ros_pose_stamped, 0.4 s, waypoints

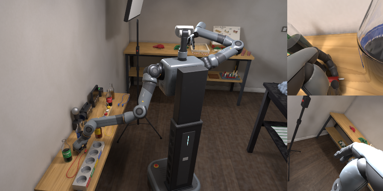R 506 -315 518, 0 0 -100, 100 0 0, 96, tips 17 -13 122, 29 106 123, 6 107 125, -18 107 121. L -33 773 0, 20 -10 -98, 30 -94 15, 1, tips 17 -33 107, 25 -55 109, 6 -45 64, -14 -43 57. Base. Camera -1252 681 1084, 84 -26 -49, -29 -96 1
right_pose: {position: {x: 0.5062, y: -0.3146, z: 0.5176}, orientation: {x: -0.708, y: -0.706, z: 0.000, w: 0.001}}
right_gripper: {position: 0.0960}
right_thumb: {thumb_x: 0.0168, thumb_y: -0.0127, thumb_z: 0.1219}
right_index: {index_x: 0.0291, index_y: 0.1060, index_z: 0.1235}
right_middle: {middle_x: 0.0056, middle_y: 0.1070, middle_z: 0.1246}
right_ring: {ring_x: -0.0180, ring_y: 0.1068, ring_z: 0.1211}
left_pose: {position: {x: -0.0333, y: 0.7731, z: 0.0000}, orientation: {x: 0.981, y: 0.156, z: 0.091, w: 0.063}}
left_gripper: {position: 0.0009}
left_thumb: {thumb_x: 0.0172, thumb_y: -0.0328, thumb_z: 0.1072}
left_index: {index_x: 0.0247, index_y: -0.0551, index_z: 0.1089}
left_middle: {middle_x: 0.0056, middle_y: -0.0452, middle_z: 0.0640}
left_ring: {ring_x: -0.0136, ring_y: -0.0429, ring_z: 0.0571}
base: {forward: 0.0000, left: 0.0000, turn_left: 0.000}

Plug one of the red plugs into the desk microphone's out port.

right_pose: {position: {x: 0.5062, y: -0.3146, z: 0.5176}, orientation: {x: -0.708, y: -0.706, z: -0.001, w: 0.001}}
left_pose: {position: {x: -0.0145, y: 0.7762, z: 0.0003}, orientation: {x: 0.988, y: 0.107, z: 0.088, w: 0.067}}
left_gripper: {position: 0.0000}
left_thumb: {thumb_x: 0.0172, thumb_y: -0.0348, thumb_z: 0.1062}
left_index: {index_x: 0.0247, index_y: -0.0525, index_z: 0.1076}
left_middle: {middle_x: 0.0056, middle_y: -0.0442, middle_z: 0.0676}
left_ring: {ring_x: -0.0135, ring_y: -0.0418, ring_z: 0.0596}
base: {forward: 0.0001, left: 0.0000, turn_left: 0.000}
